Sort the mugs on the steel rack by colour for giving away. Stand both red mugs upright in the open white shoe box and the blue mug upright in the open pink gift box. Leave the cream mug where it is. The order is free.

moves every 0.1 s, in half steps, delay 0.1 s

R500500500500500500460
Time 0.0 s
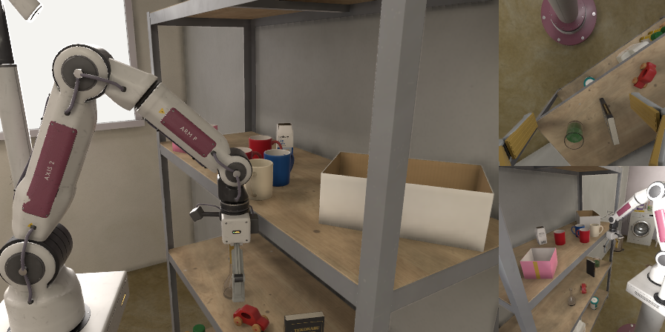C517 R490632445500600500491500600144

R496490504500500497460
R490472513501498493460
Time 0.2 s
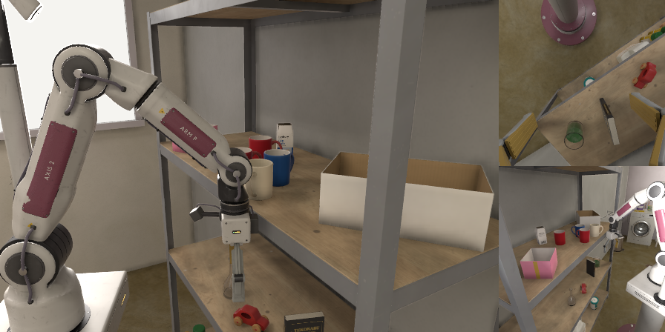C517 R490632445500600500491500600144

R482446524501496484460
R474422536502494477460
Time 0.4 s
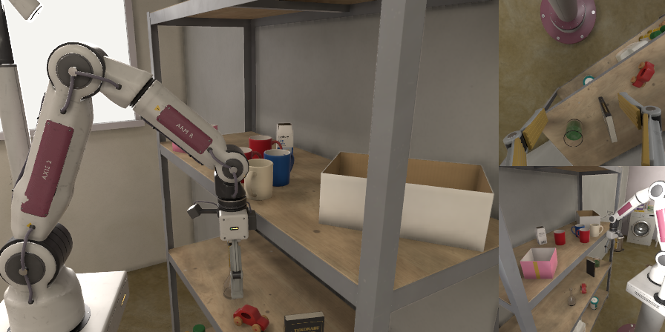C517 R489629446502600500490500600106

R468402545504492473460
R466392550505492472460
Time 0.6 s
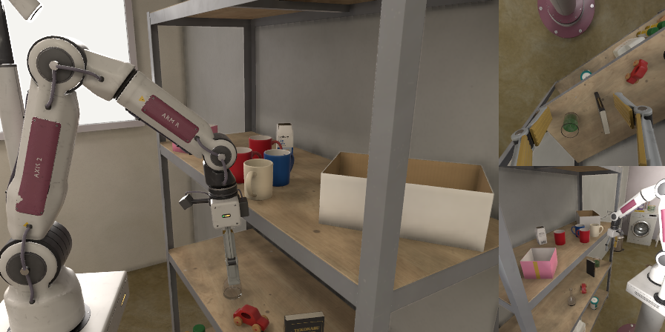C517 R486622449510599501489500599099

R467388554504492470460
R469386556505492469475
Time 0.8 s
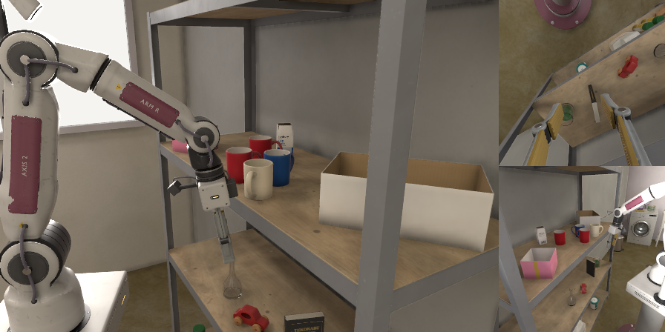C517 R484612454519598502486500599059

R472388559506492467500
R476388563508492469500
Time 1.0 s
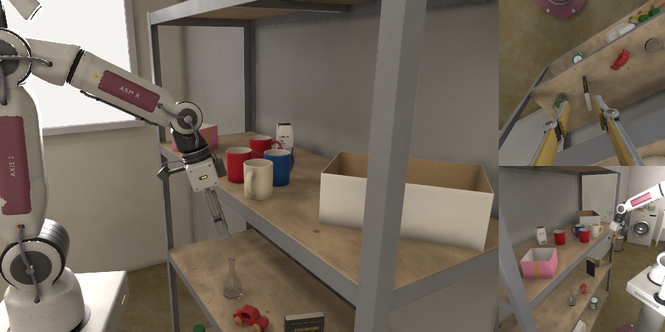C517 R481602459529596504484501599041

R483390570509494467500
R492390575508494466500
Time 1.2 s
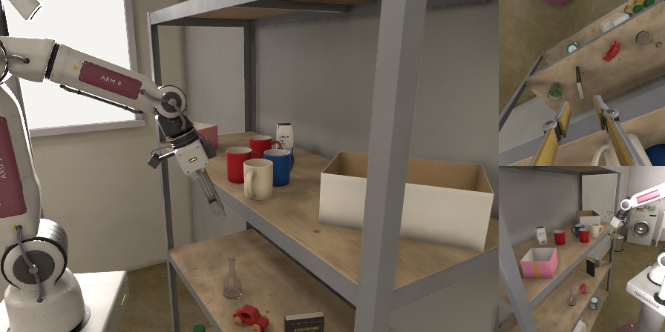C517 R479592465538592507481501598041

R499394579509496464500
R505398585509496464500
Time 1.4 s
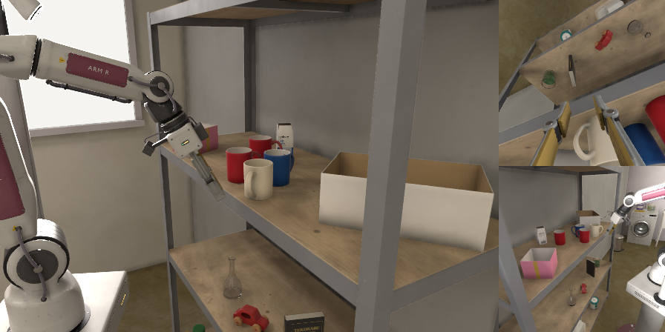C517 R478585469546589509480500598041

R509404589509496464500
R513408596509496462500
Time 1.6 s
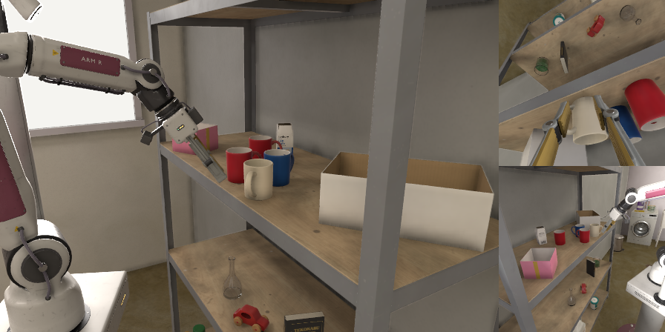C517 R478573479557581512479500598041

R519420599509496462500
R523434603511498463500
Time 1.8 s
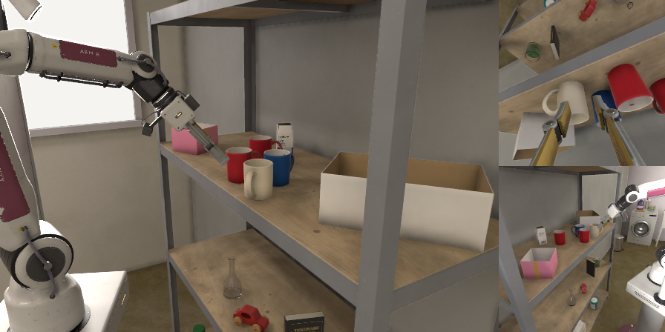C517 R480565487566574514478501598041

R526456594509498467500
R522474579508498474500
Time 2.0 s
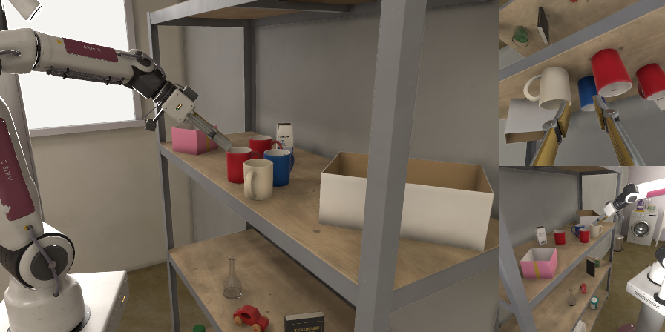C517 R482559496574565516478501598041

R515488551505498483500
hold
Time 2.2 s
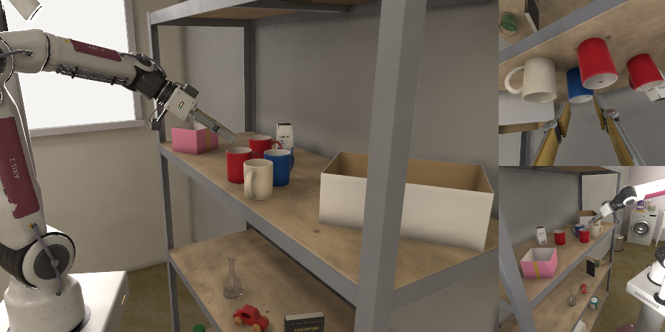C517 R484557503578559518478500597041

R503498508
hold
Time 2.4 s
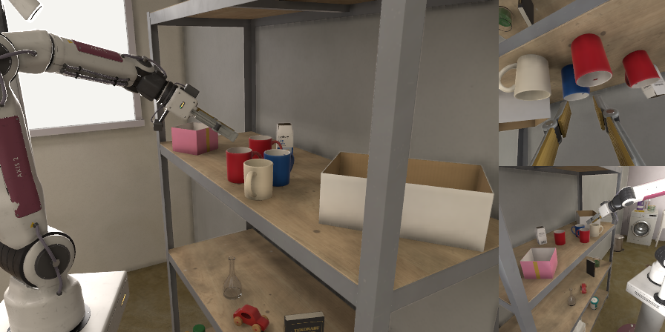C517 R485557505580558518478500597041

hold
R503502500
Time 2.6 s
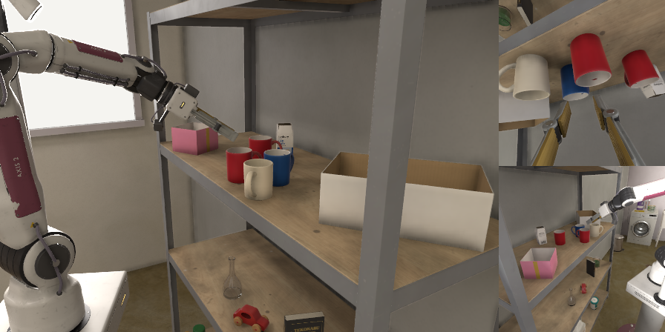C517 R485557505580557519477500597041

R516504501
R531508505
R537526508
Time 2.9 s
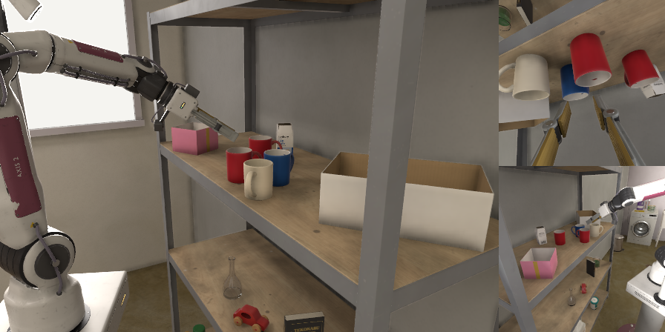C517 R485557505580557519477500597041

R534546508
R526562505
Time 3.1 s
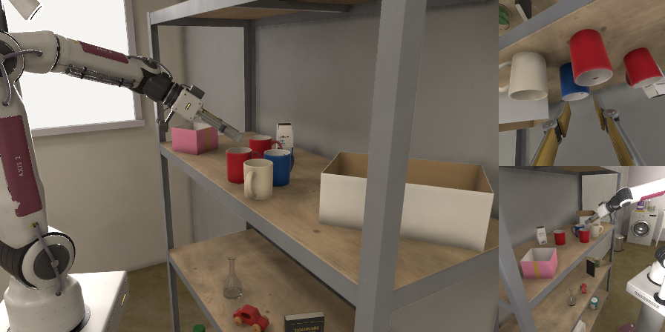C517 R489558506580557519477500597041

R518562504
R511552503
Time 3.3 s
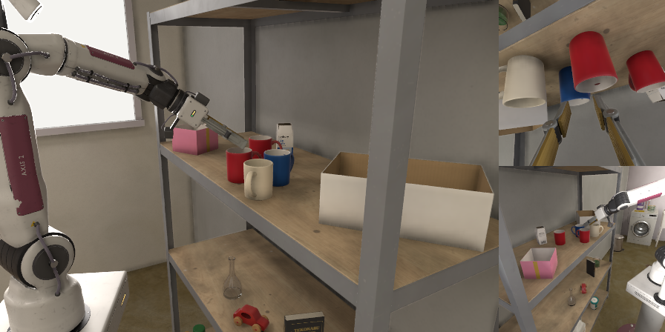C517 R491564506580558518477500597041

R506540503
R504522501
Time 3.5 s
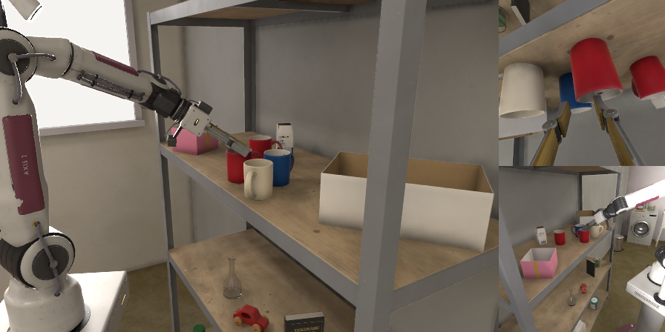C517 R493569507580557519477500597041

R501510501
hold
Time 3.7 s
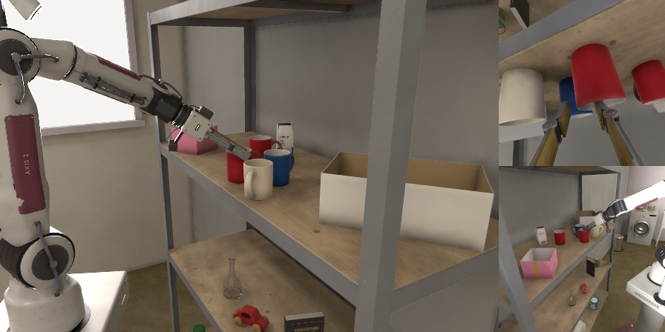C517 R493571507580557519477500597041

R500500500500500500460
R500500500
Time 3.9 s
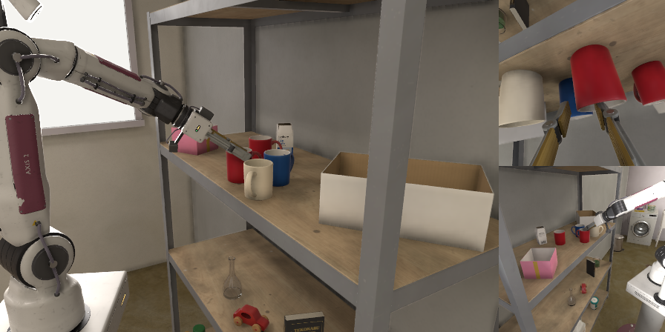C517 R493572507580557519477500597041

hold
hold
hold
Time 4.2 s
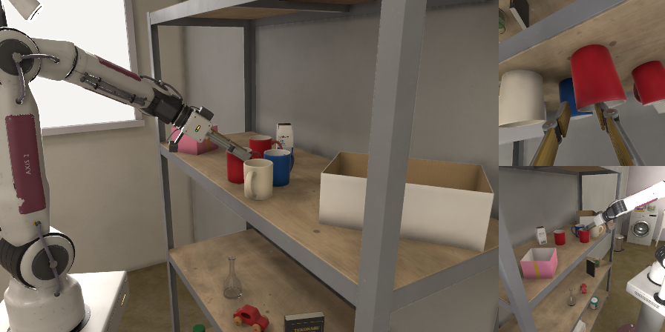C517 R493572507580557519477500597040

hold
hold
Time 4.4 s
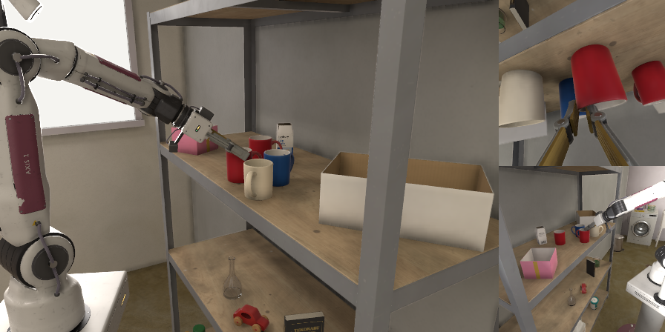C517 R493572507580557519477500597010

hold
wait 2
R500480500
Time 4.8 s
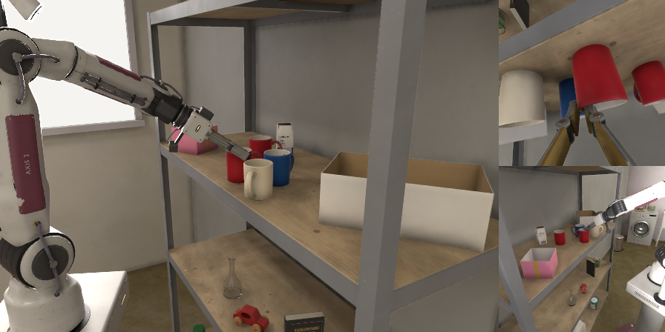C517 R493572507580557519477500597010

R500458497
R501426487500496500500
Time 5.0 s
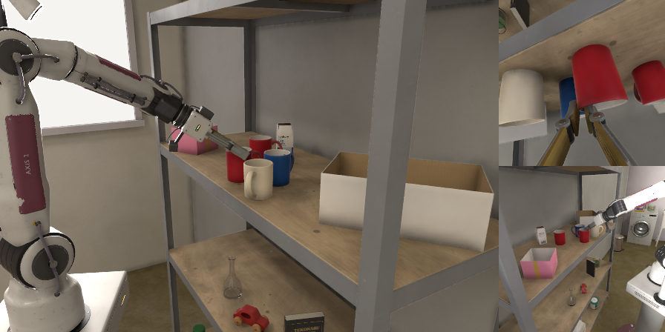C517 R493571507580557518477500597010

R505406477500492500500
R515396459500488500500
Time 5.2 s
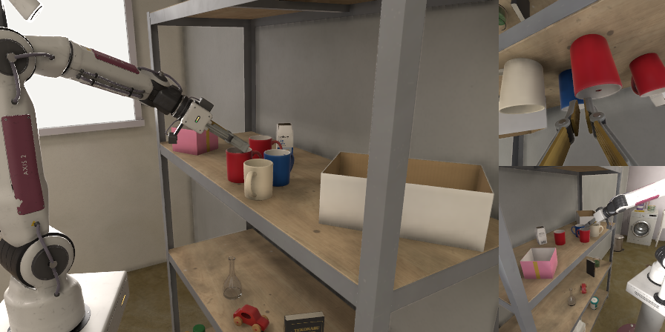C517 R493564506579558519476500597010

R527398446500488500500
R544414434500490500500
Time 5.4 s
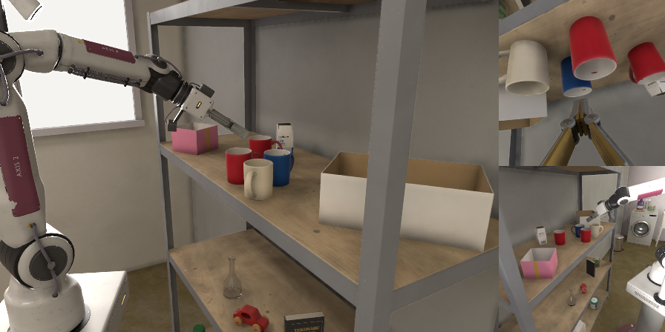C517 R495554502578558523472500596000

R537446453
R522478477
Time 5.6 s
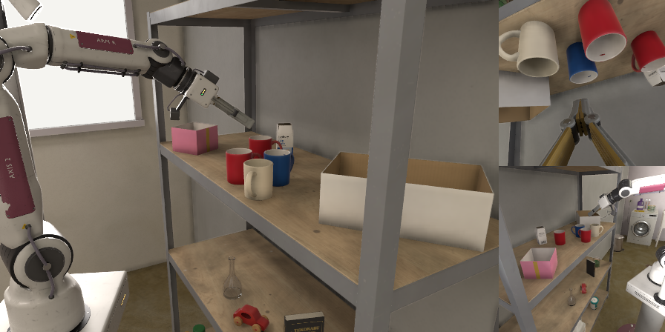C517 R498547496577558525469500595000

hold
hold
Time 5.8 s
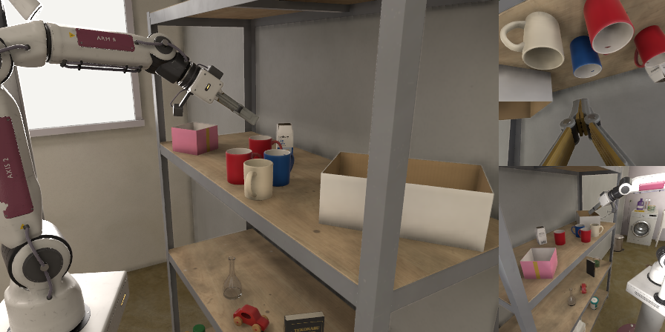C517 R500545495577558526469500595000

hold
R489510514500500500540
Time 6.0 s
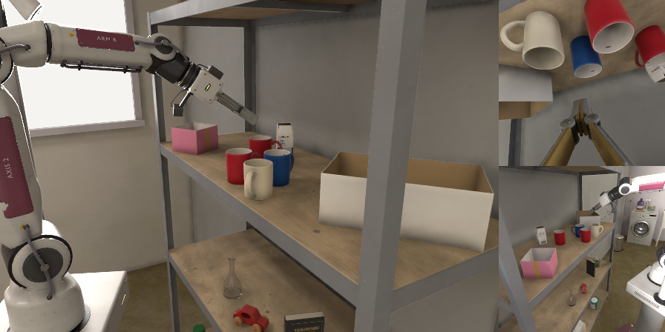C517 R500545495578558525469500595000

R475520532
R457538556
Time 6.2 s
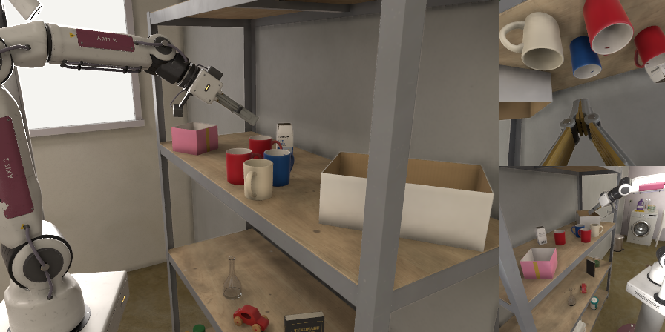C517 R499546496578558525469500595000

R448548572500502500500
R440556583
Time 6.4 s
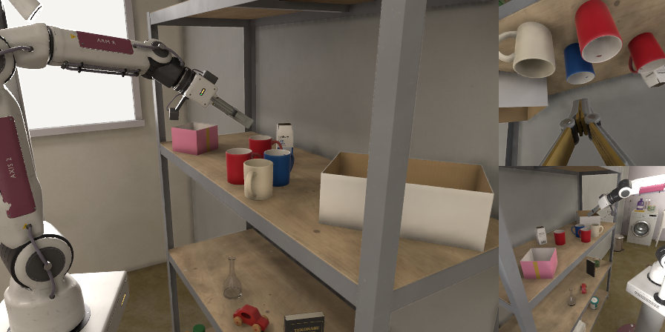C517 R495550501578558525469500595005

R440556583
R446548570
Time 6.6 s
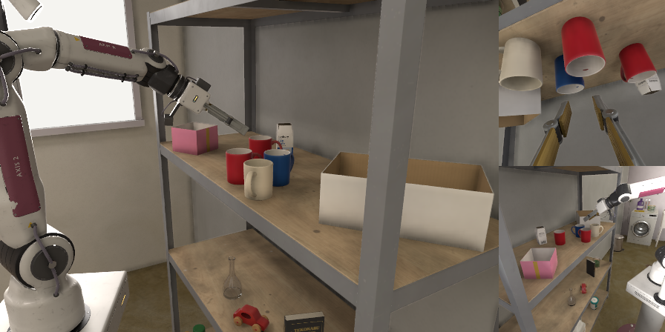C517 R490555509578558524470500595040

R459536555501500499500
R475522532
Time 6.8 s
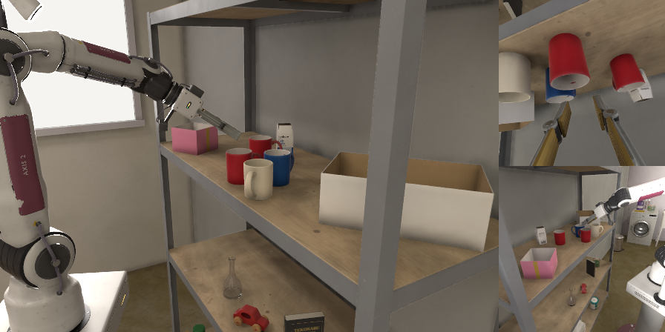C517 R485559515578558524470501596040

hold
hold
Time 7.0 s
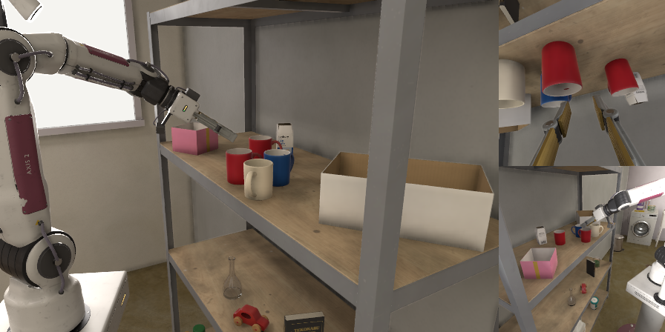C517 R483561518579557524471500596040

hold
hold
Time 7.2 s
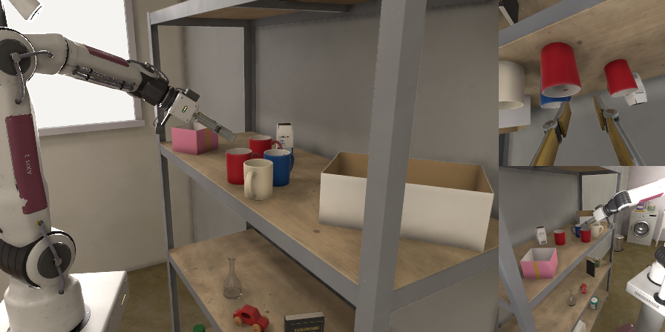C517 R483561518579557524470500596040

R509514503
R517532505
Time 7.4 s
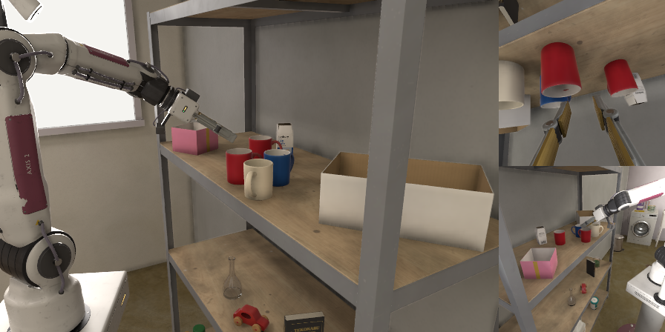C517 R483561518579557524470500595040

R524548507
R524550507
